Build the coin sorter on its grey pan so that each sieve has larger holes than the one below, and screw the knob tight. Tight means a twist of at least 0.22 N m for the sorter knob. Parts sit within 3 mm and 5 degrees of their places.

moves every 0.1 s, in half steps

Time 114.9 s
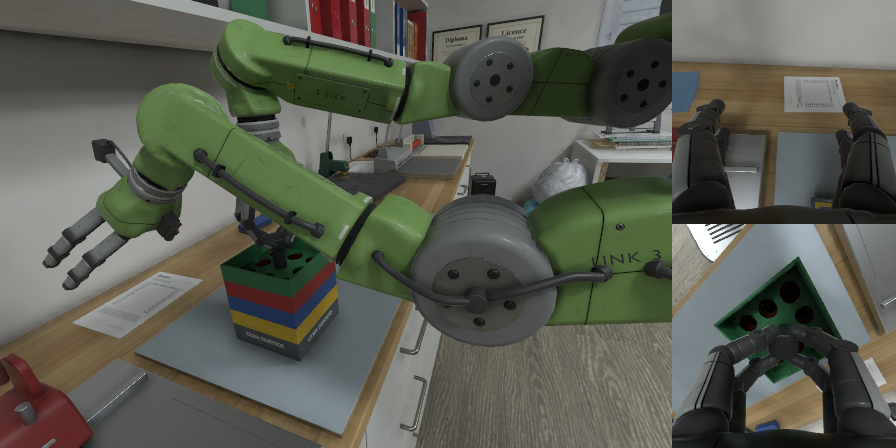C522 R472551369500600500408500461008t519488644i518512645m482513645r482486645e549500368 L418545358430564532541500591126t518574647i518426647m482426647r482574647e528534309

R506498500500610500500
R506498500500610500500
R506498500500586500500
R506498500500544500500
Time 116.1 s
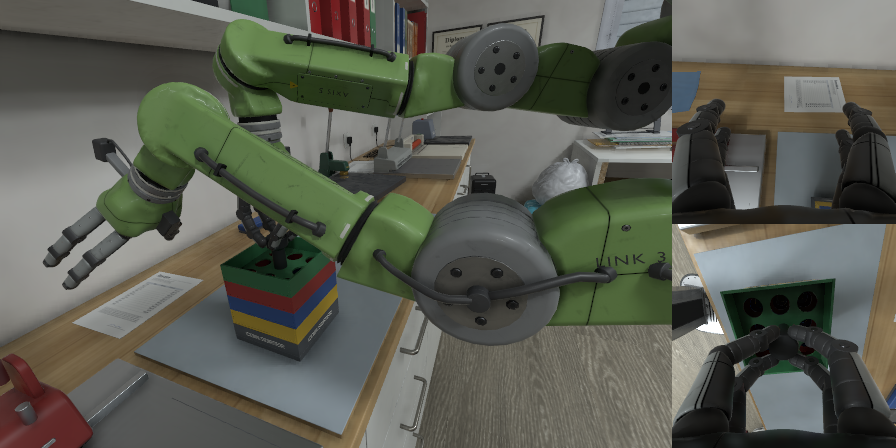C522 R473551369499600500417499556007t519489644i518512645m482513645r482486644e550497368 L418545358430564532541500591126t518574647i518426647m482426647r482574647e528534309

R506514500500536498500e498502500
R506516500500538498500e496510501 Le498496500
R506518500500538498500e498516500
R506520500498538499500e500512500
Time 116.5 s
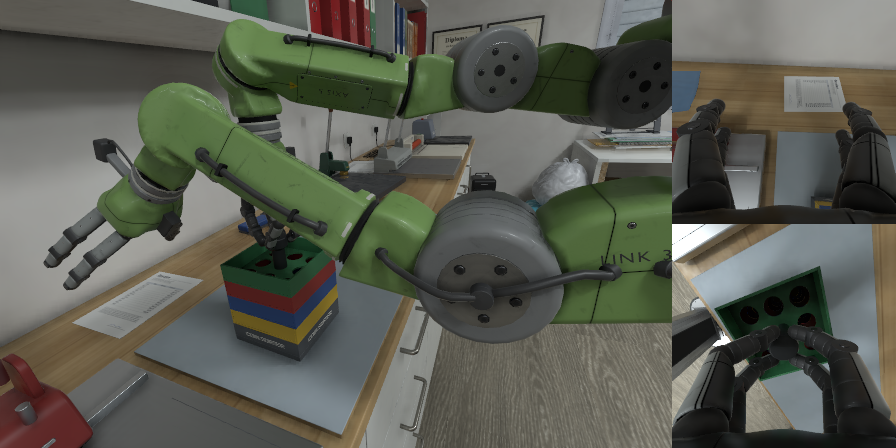C522 R473551369499600501433499574007t519489644i518512645m482513645r482486644e550497368 L418545358430564532541499591126t518574647i518426647m482426647r482574647e528533309

R506524500498538499500e500506502
R506524499500536498500e500508500
R506526499500524498500
hold
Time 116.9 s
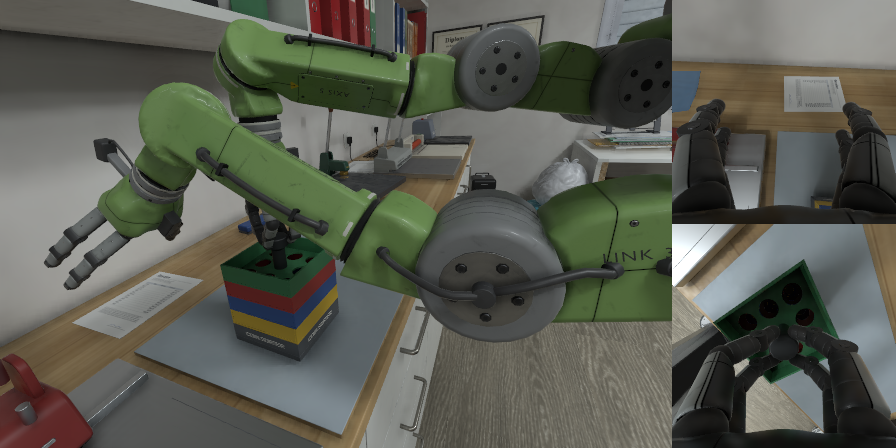C522 R473551369499600501447499585007t519489644i518512645m482513645r482487644e550497368 L418545358430564532541500591126t518574647i518426647m482426647r482574647e528533309

hold
hold
R504512501498494499500t499517491i500471483m500471483r500528484
R504502501498482499500t499503498i500488494m500488494r500512495
R504498499500486498500t499487502i500510501m500510501r500491501
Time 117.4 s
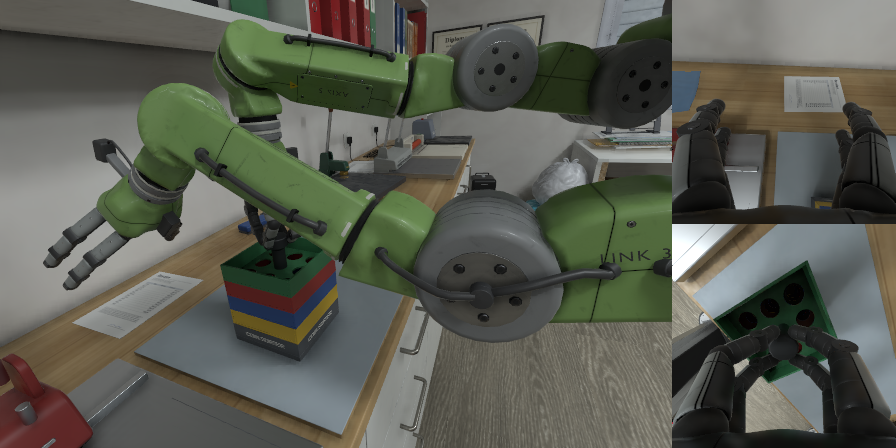C522 R473551369500600500441500581008t519488644i518513645m482512645r482486644e550497368 L418545358430564532541500591126t518574647i518426647m482426647r482574647e528533309

R506498499t499481503i500518502m500518502r500483502
Rt499480502i500521502m500521502r500482502
Rt500489501i500514501m500514501
Rt500497500i500505500m500505500r500495500
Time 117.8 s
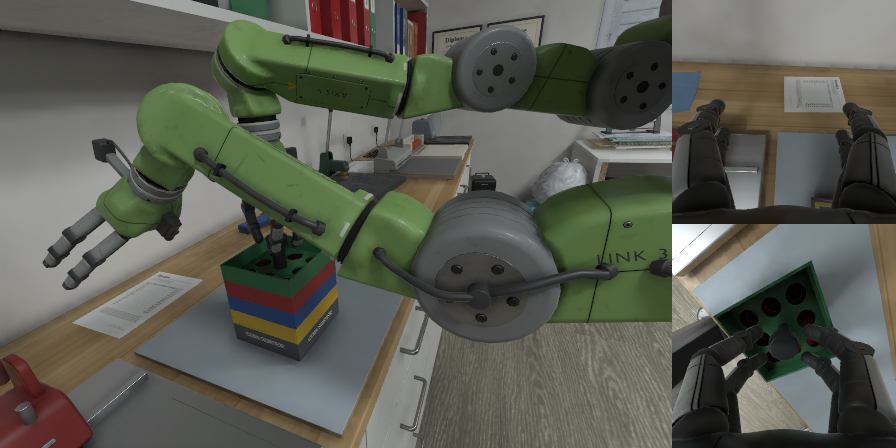C522 R473551369500600500440500580046t518468646i518531646m482530646r482469646e550497368 L418545358430564532541500591126t518574647i518426647m482426647r482574647e528533309

R504496499t500501500r500500501
R502480500i500499500m500499500r500501500
R504460501
R518438500 Le495506503
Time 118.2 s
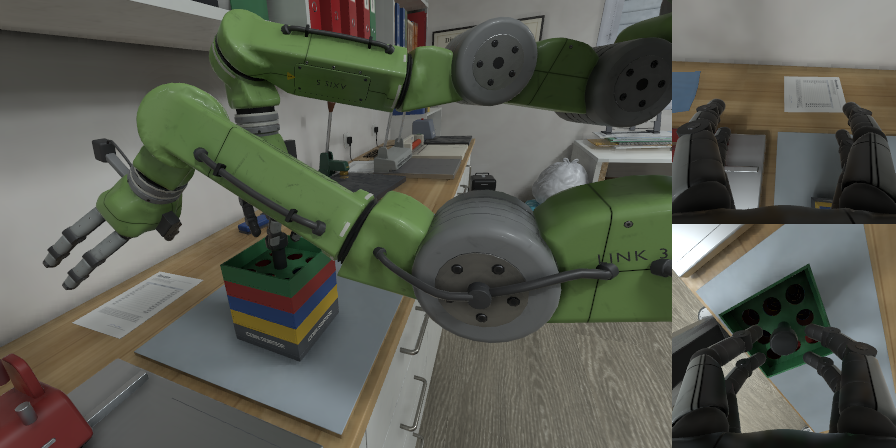C522 R473547369500600500440500580046t518469646i518531646m482531646r482469647e550494368 L418545358430564532541500591126t518574647i518426647m482426647r482574647e528533309

R537432499e517488502 Le494504501
R561444497e537508501
R584464498e560512500 Le498496500
R596478497e570514499
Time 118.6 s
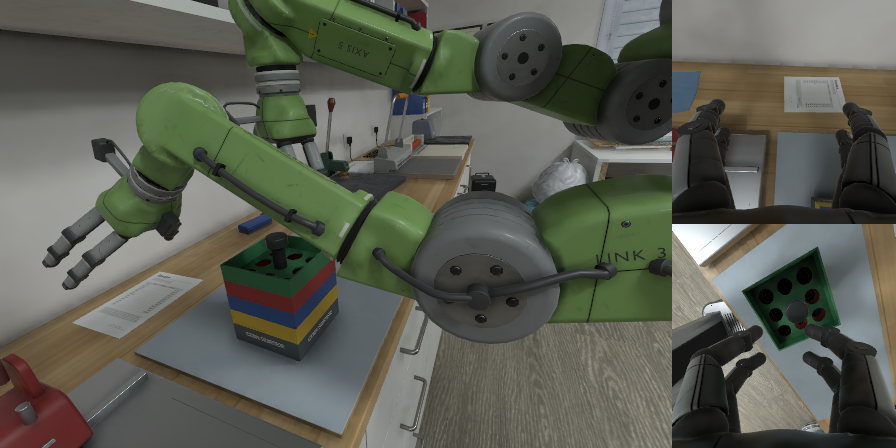C522 R483536369499600500440499580046t518469646i518531646m482531646r482469646e559495367 L418545358430564532541499591126t518574647i518426647m482426647r482574647e528533309

R594482497e570510499 Le498502500
R576484500e556500500 Le496504501
R555490499e535498501
R531496499e515498502
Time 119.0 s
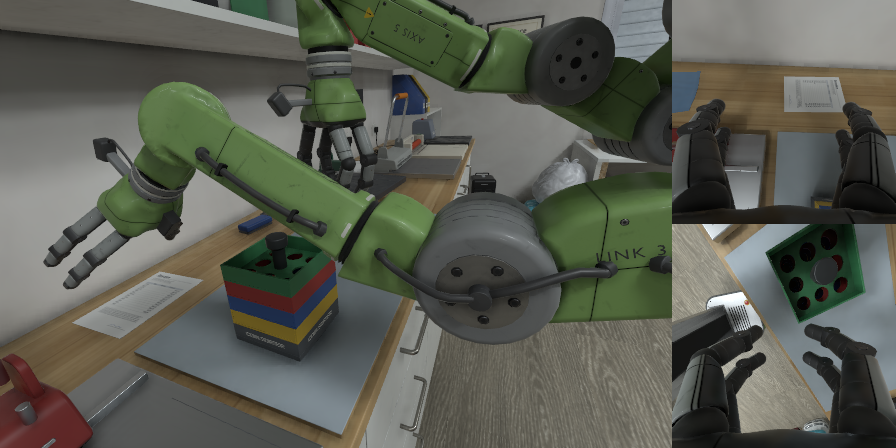C522 R499532369499600500440499580046t518469646i518531646m482531646r482469646e572497367 L418545358430564532541500591126t518574647i518426647m482426647r482574647e528534309

Re500496502
hold
hold
hold
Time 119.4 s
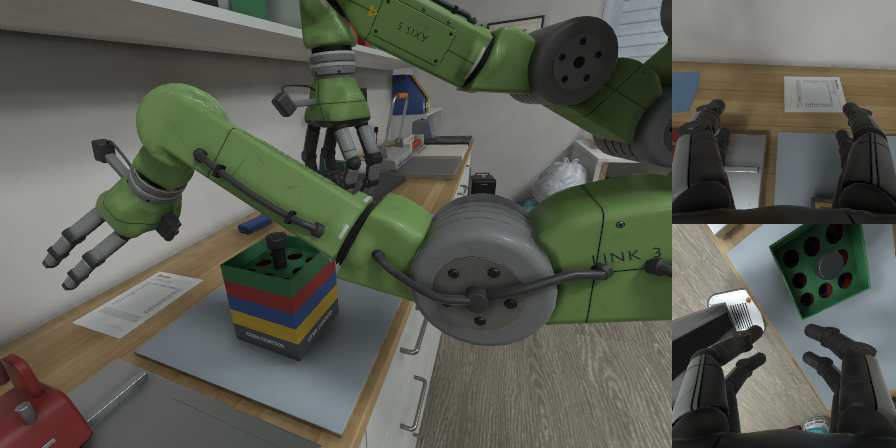C522 R500532368500600500440500580046t518469646i518531646m482531646r482469646e573497367 L418545358430564532541500591126t518574647i518426647m482426647r482574647e528534309

hold
R504498501
hold
hold
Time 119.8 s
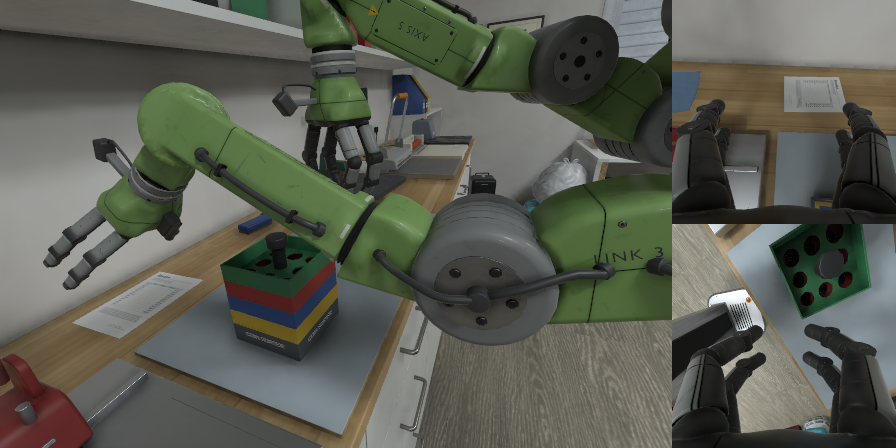C522 R500532369500600500440500580046t518469646i518531646m482531646r482469646e573496367 L418545358430564532541500591126t518574647i518426647m482426647r482574647e528534309

hold
hold
hold
hold
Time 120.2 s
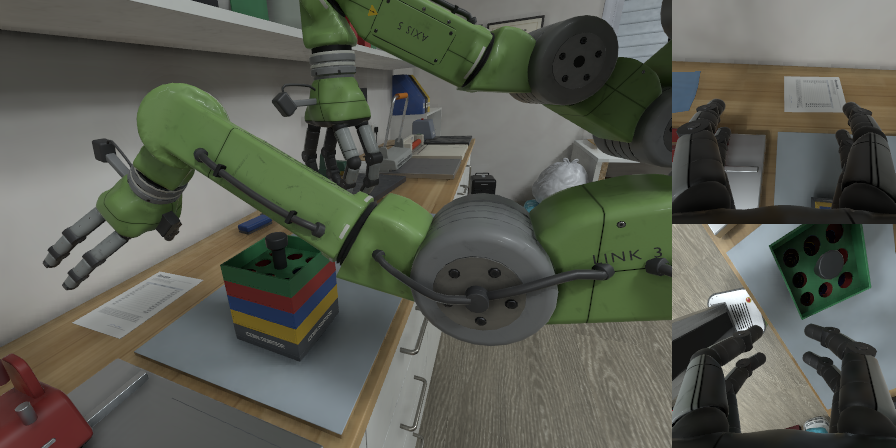C522 R500532369500600500440500580046t518469646i518531646m482531646r482469646e573496367 L418545358430564532541500591126t518574647i518426647m482426647r482574647e528534309

hold
hold
hold
hold
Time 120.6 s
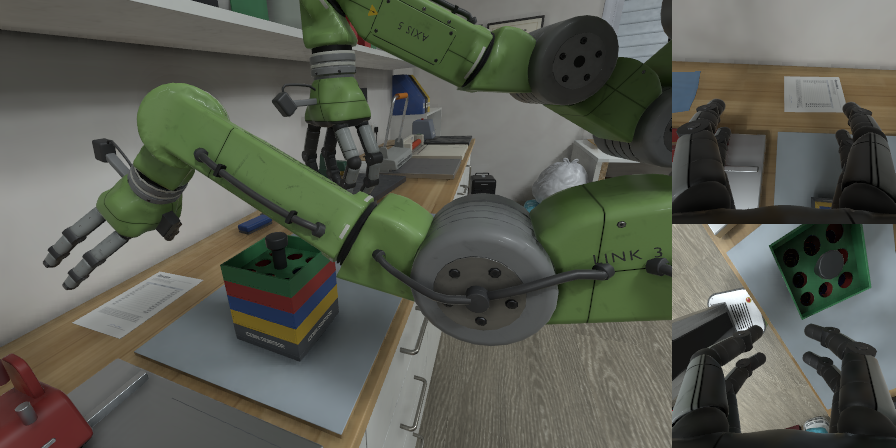C522 R500532369500600500440500580046t518469646i518531646m482531646r482469646e573496367 L418545358430564532541500591126t518574647i518426647m482426647r482574647e528534309

done
